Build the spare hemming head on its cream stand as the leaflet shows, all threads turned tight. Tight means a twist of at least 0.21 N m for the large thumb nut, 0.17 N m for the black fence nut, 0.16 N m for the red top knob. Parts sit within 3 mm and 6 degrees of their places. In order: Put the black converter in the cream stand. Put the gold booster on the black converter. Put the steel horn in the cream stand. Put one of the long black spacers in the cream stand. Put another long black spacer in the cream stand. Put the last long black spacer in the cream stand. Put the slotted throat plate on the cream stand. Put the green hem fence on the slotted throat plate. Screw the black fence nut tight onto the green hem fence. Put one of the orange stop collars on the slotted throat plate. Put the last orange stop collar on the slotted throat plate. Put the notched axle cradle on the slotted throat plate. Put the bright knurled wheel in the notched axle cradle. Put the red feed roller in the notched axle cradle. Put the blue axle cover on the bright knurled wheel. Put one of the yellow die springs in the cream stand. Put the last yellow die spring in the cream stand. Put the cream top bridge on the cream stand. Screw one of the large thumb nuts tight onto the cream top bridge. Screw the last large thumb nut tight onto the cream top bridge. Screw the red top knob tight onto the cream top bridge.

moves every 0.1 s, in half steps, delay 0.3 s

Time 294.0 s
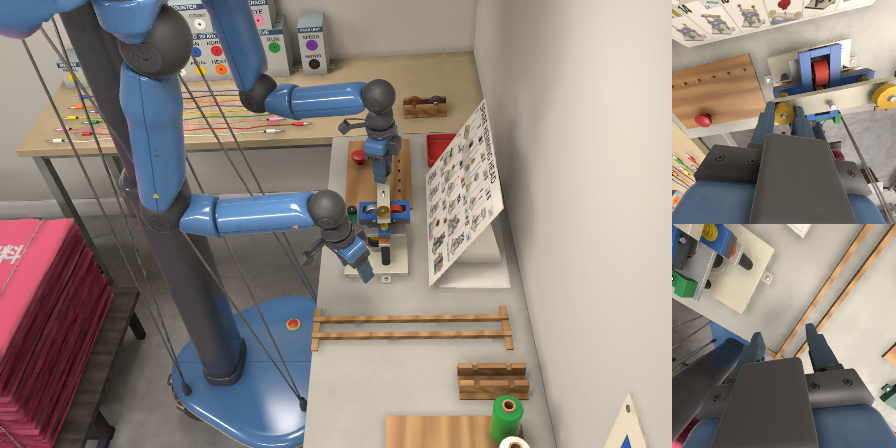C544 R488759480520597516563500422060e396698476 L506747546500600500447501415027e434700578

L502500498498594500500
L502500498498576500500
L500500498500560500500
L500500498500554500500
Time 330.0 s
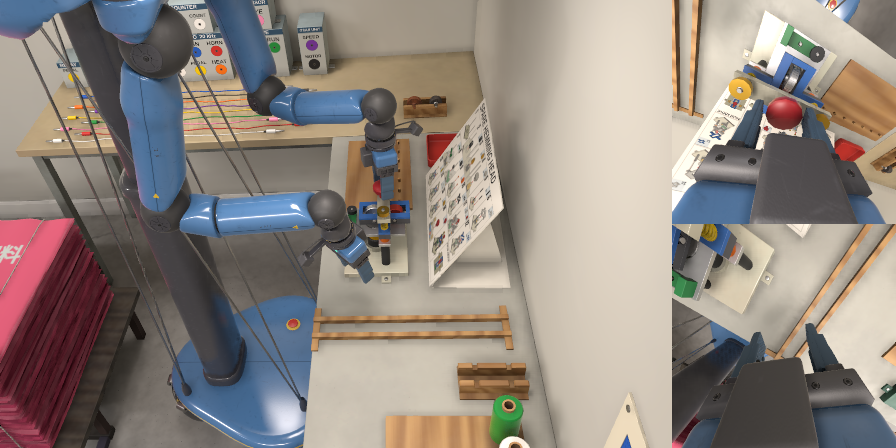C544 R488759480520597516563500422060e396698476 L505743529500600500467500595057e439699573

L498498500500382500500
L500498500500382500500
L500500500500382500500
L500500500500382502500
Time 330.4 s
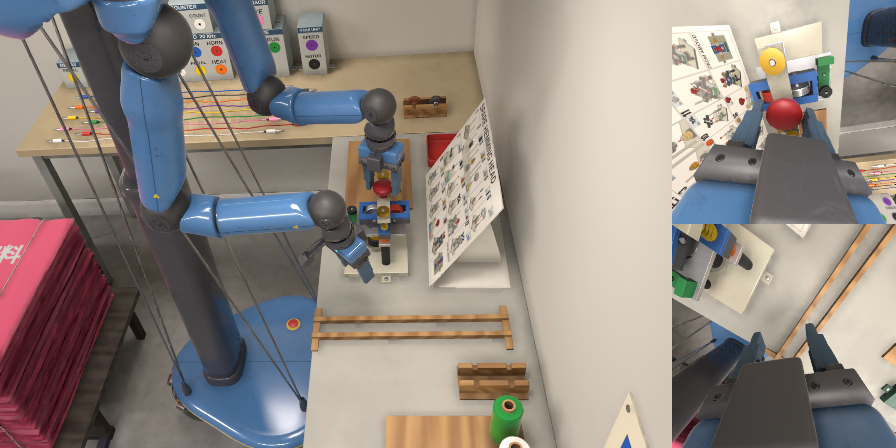C544 R488759480520597516563500422060e396698476 L505743529500600500406500534057e439699573

L500500500500382502500
L500500500500382500500
L500500500500382500500
L500498502500382500500
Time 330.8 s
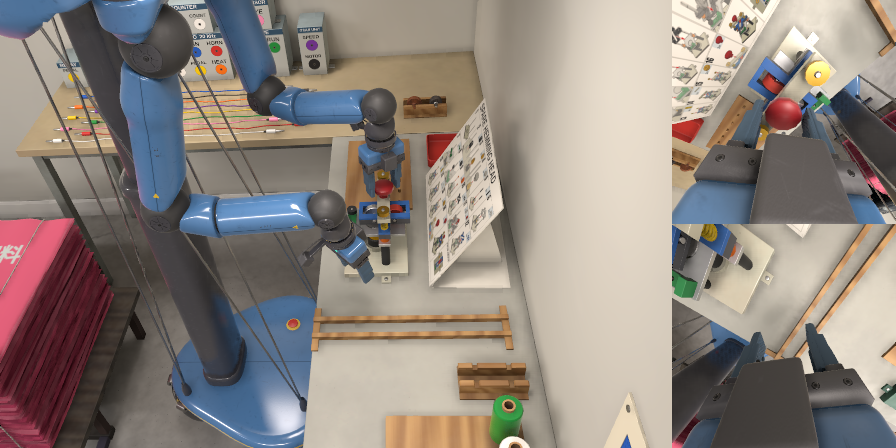C544 R488759480520597516563500422060e396698476 L505743529500600500415500448057e439699573

L500498502500382500500
L498500500500382500500
L500500500500382500500
L500500500500382500500
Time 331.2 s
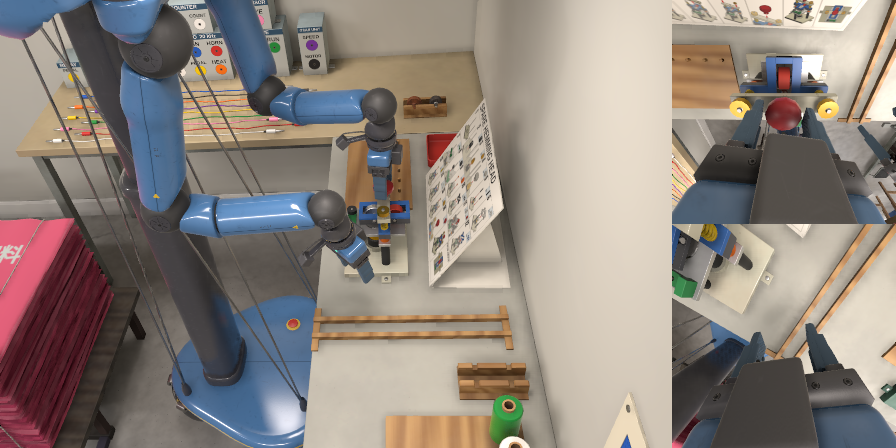C544 R488759480520597516563500422060e396698476 L505743530500600500487500401057e439699573

L500500500500384500500
L500500500500382500500
L500498500500382500500
L500498500500382500500
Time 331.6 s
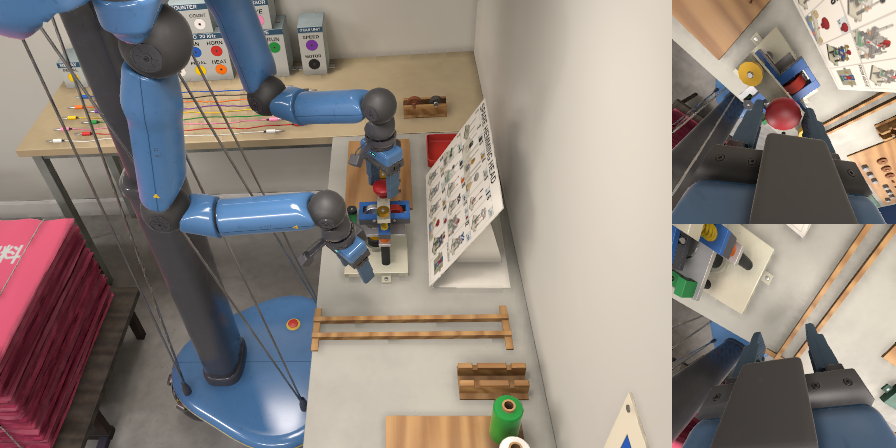C544 R488759480520597516563500422060e396698476 L505743530500600500569500428057e439699573

L500500500500390500500
L500500500500432500500
L500500500500476500500
hold
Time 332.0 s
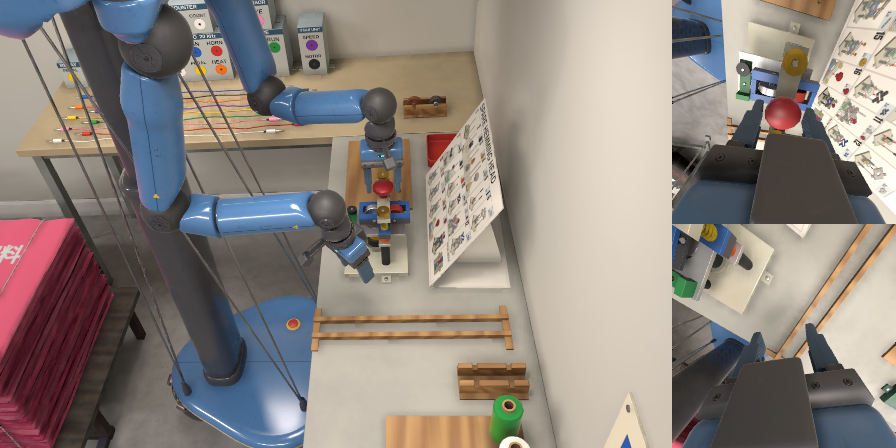C544 R488759480520597516563500422060e396698476 L505743530500600500600500508057e439699573

hold
L498498500500502500478
hold
L500500500
hold
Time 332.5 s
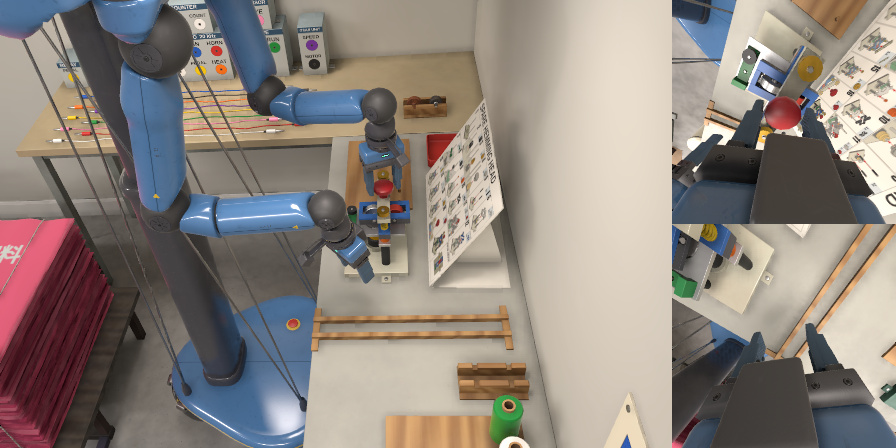C544 R488759480520597516563500422060e396698476 L505743530500600500596500528057e439699573

hold
hold
L500500500500506500500
L500500500500544500500
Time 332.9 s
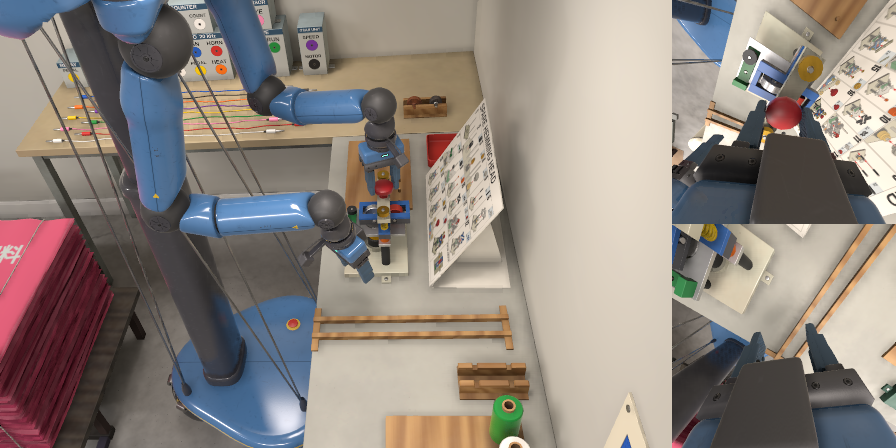C544 R488759480520597516563500422060e396698476 L505743530500600500596500527049e439699573

L500500500500586500500
L500500500500604500500
L500500500500606500500
L500500500500606500500
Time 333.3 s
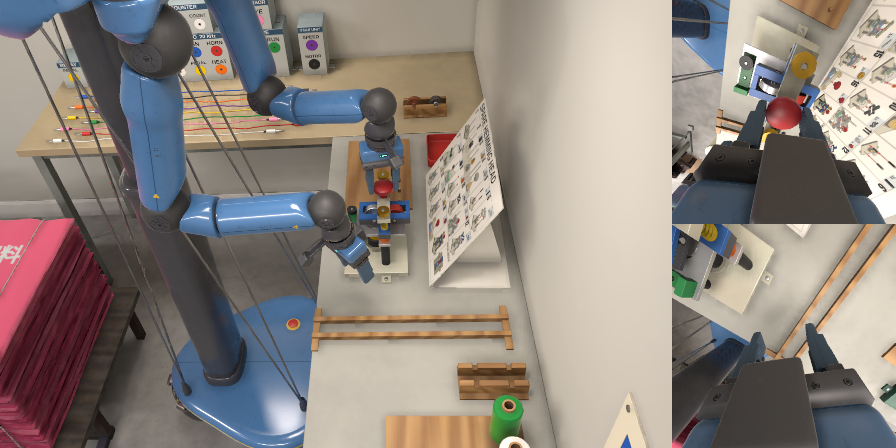C544 R488759480520597516563500422060e396698476 L505743530500600500600500504049e439699573

L500500500500606500500
L500500500500608500500
L500500500500608500500
L500500500500606500500
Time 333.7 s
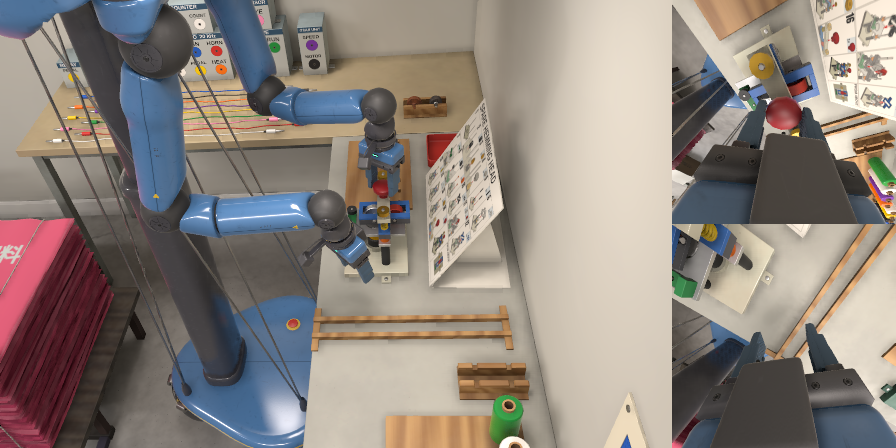C544 R488759480520597516563500422060e396698476 L505743530500600500573500431049e439699573

L500500500500606500500
L500500500500608500500
L500500500500608500500
L500500500500606500500
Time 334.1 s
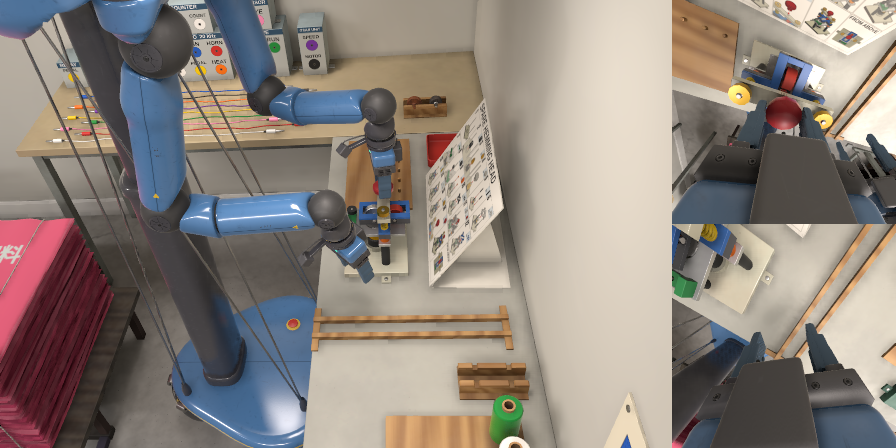C544 R488759480520597516563500422060e396698476 L505743530500600500500500400049e439699573

L500500500500606500500
L500500500500608500500
L500502500500608500500
L500502500500606500500
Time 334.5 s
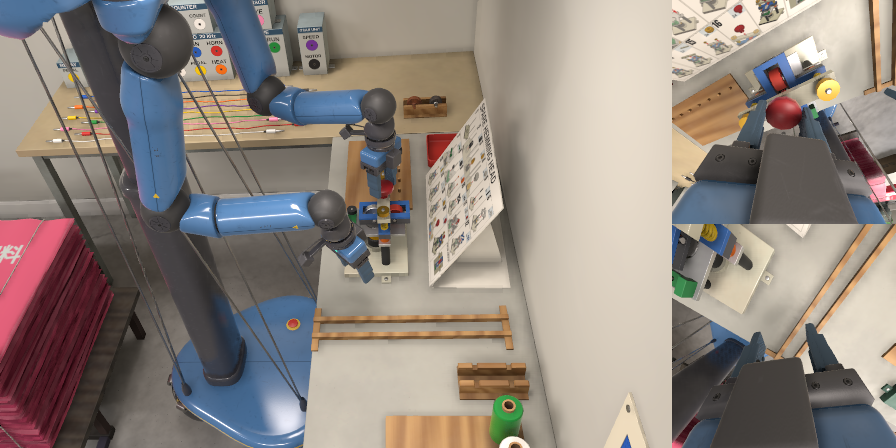C544 R488759480520597516563500422060e396698476 L505743530500600500428500431049e439699573

L500502500500606502500
L500502500500608502500
L500502500500604500500
L500502500500588500500
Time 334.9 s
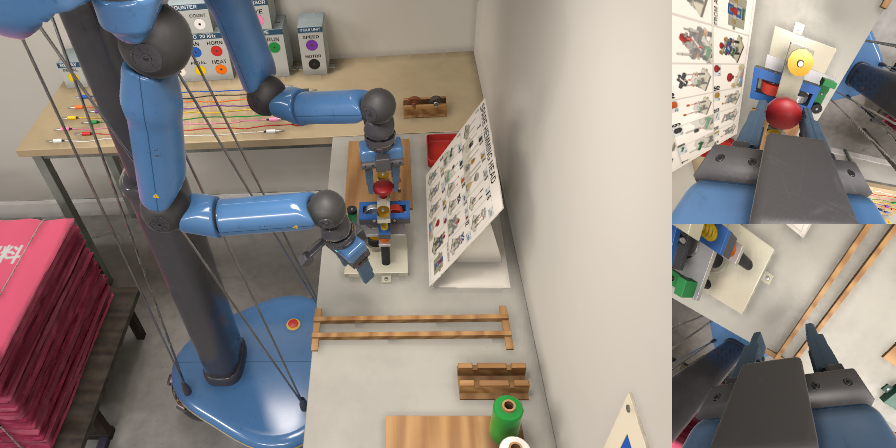C544 R488759480520597516563500422060e396698476 L505743530500600500400500505049e439699573

L500502500500570502500
L500502500500560500500
L500502500500556500500
L500502500500554502500
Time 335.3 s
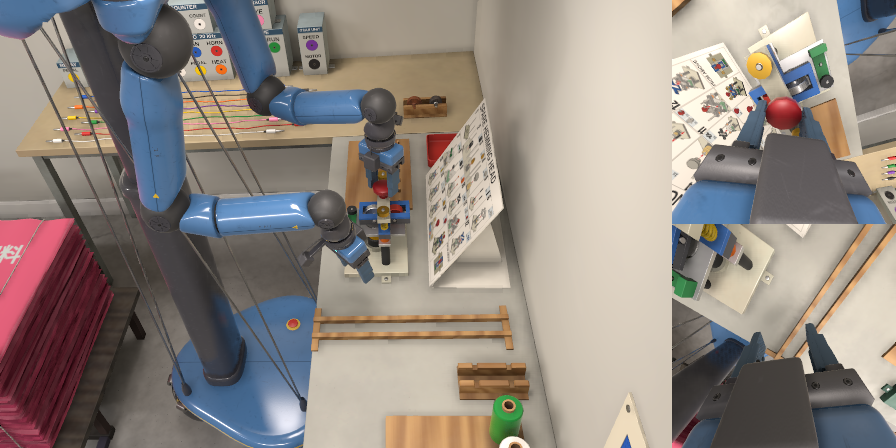C544 R488759480520597516563500422060e396698476 L505743530500600500428500569049e439699573

L500502500500554500500
L500502500500554500500
L500502500500552500500
L500502500500536500500
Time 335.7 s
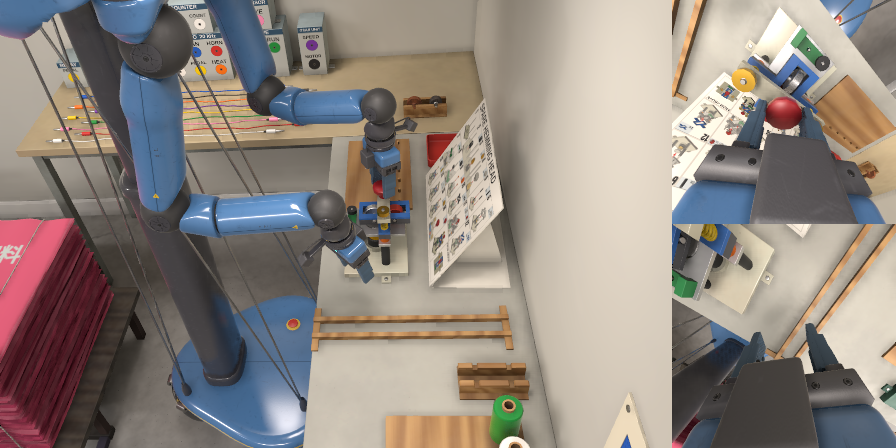C544 R488759480520597516563500422060e396698476 L505743530500600500462500593049e439699573

hold
hold
L500500500500506500540
L500500500500506500540
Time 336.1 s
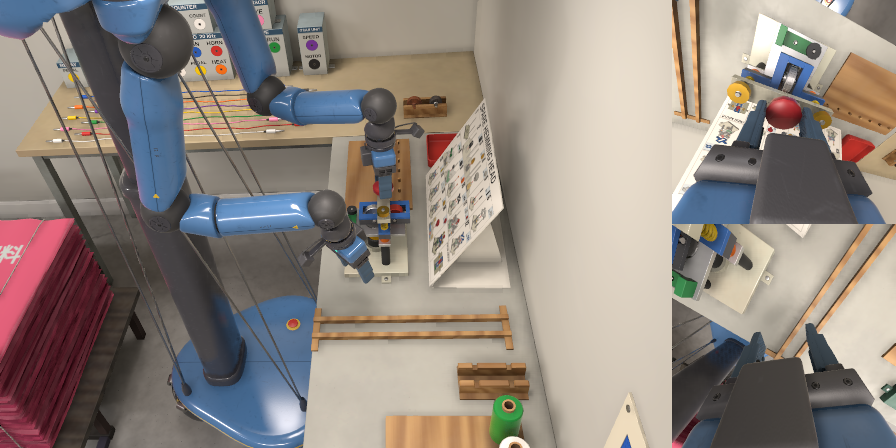C544 R488759480520597516563500422060e396698476 L505743530500600500488500599049e439699573

L500500500500506500540
L500500500500506500540
L500500500500504500532
hold
hold
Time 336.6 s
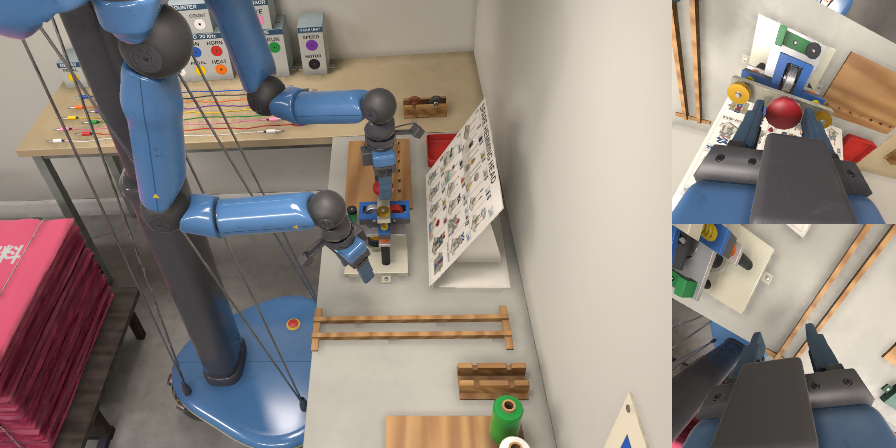C544 R488759480520597516563500422060e396698476 L505743530500600500489500599062e439699573

hold
hold
hold
L500496500
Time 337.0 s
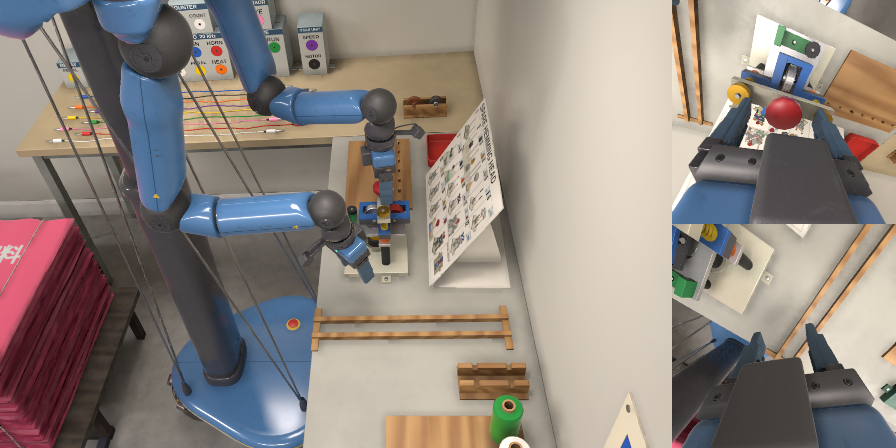C544 R488759480520597516563500422060e396698476 L505743530500600500491500600093e439699573

L500482498496498494500
L502468500491492488500
L506468508487474483500
L507478520485454481500
L505490532490440490500
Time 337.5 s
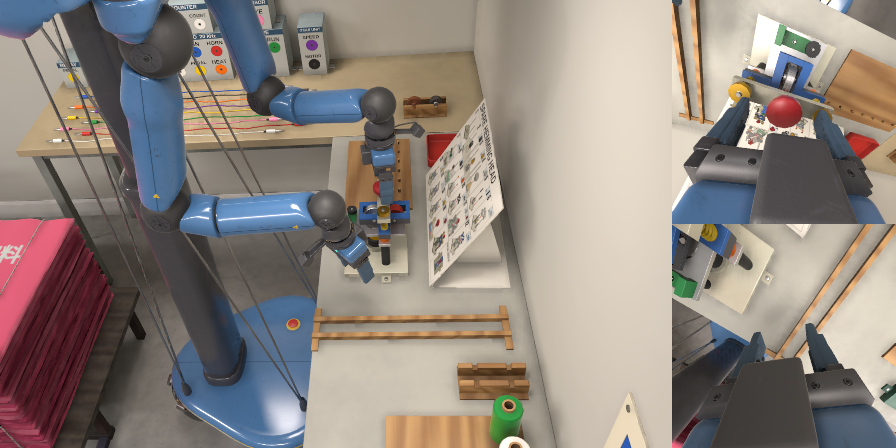C544 R488759480520597516563500422060e396698476 L505742529502600498491502600094e439699573

L506498540494432500500
L506504544496428508500
L504506544495428512500
L502506542493430514500
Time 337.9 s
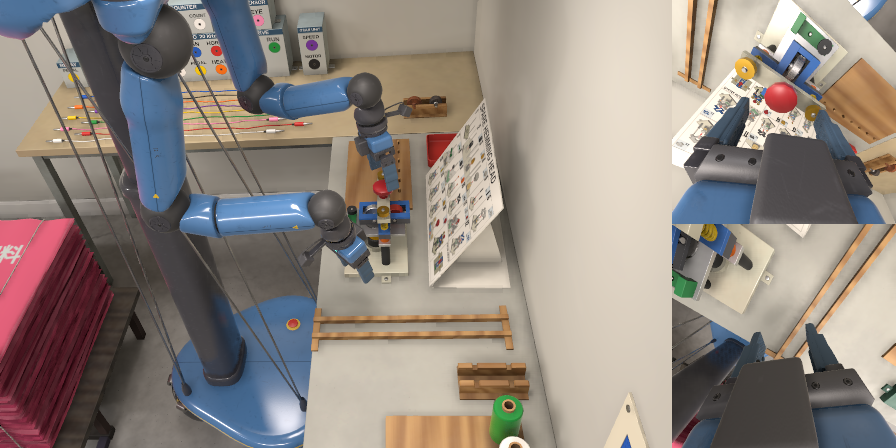C544 R487759480520597516563500422060e396698476 L507737534515599493455513588094e432700578

L502506542493430512500
L502506542490430510500
L502506542490430510500
L504506540488430509500
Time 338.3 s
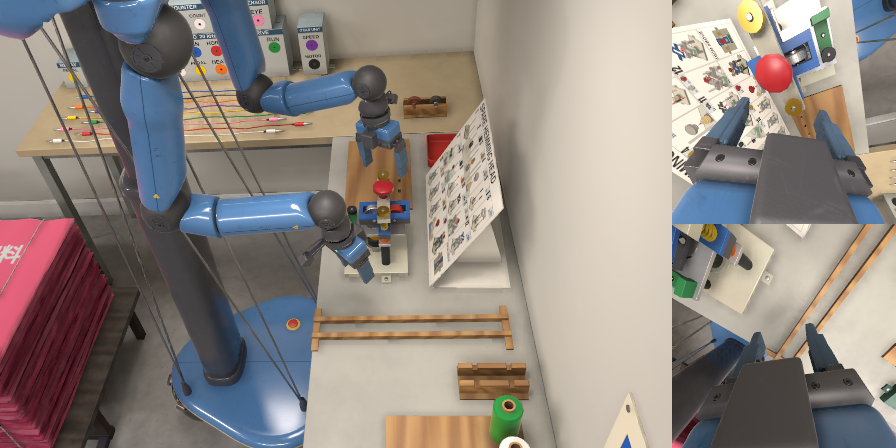C544 R488759480520597516563500422060e396698476 L508738544509599494415511551094e432700579

L506506540486430507500
L506506540486430505500
L506504542486430503500
L506504542486430499500
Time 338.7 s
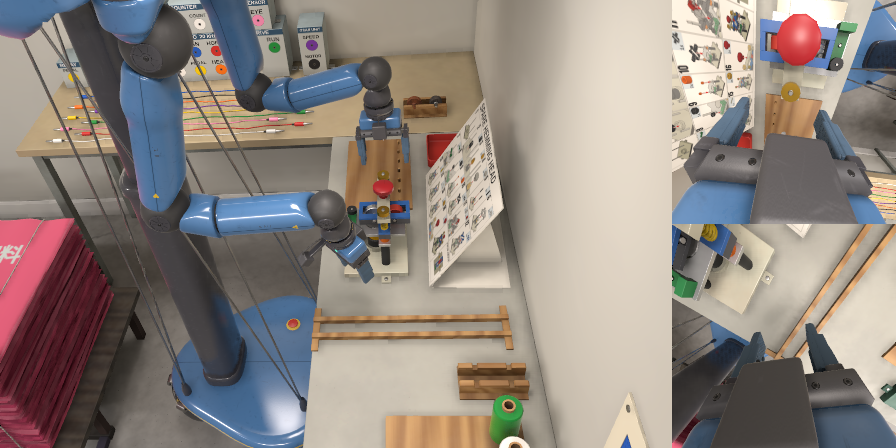C544 R488759480520597516563500422060e396698476 L508739552506599490400507506094e431701580

L508504540486432497500
L505504532490446496500
L505502522492462498500
L503502512496480498500
